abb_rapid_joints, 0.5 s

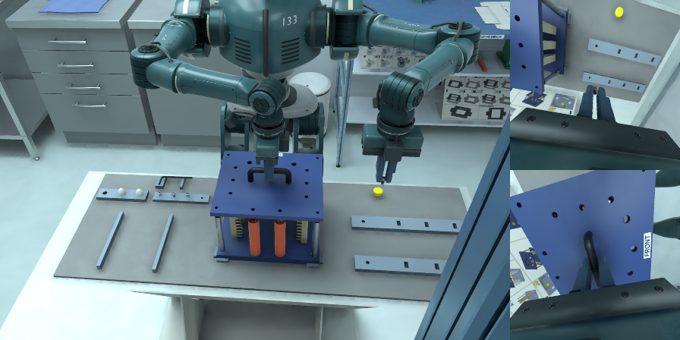R joints 98 6 -92 77 -82 90 -19, 477 32 207, 0 0 -100, -100 1 0, 14. L joints 105 48 -97 85 -81 95 37, 517 282 248, 1 0 -100, 1 100 0, 9. Torso joints 446. Base. Camera 1233 100 901, -74 -10 -67, -10 99 -4
T_ROB_R: MoveAbsJ [97.6,6.5,-92.3,77.1,-82.4,90.4,-19.3], vmax, fine, tool0;
T_ROB_R: g_MoveTo 13.7;
T_ROB_L: MoveAbsJ [104.9,47.8,-96.7,85.1,-80.8,95.1,36.5], vmax, fine, tool0;
T_ROB_L: g_MoveTo 8.5;
Set_torso [445.7];
Set_base [0.0,0.0,0.0];

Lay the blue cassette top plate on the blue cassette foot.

T_ROB_R: MoveAbsJ [97.3,6.7,-92.5,77.6,-82.7,90.0,-19.0], vmax, fine, tool0;
T_ROB_R: g_MoveTo 1.0;
T_ROB_L: MoveAbsJ [105.0,47.9,-96.7,85.3,-80.8,95.1,36.6], vmax, fine, tool0;
T_ROB_L: g_MoveTo 0.0;
Set_base [-0.1,0.0,0.0];
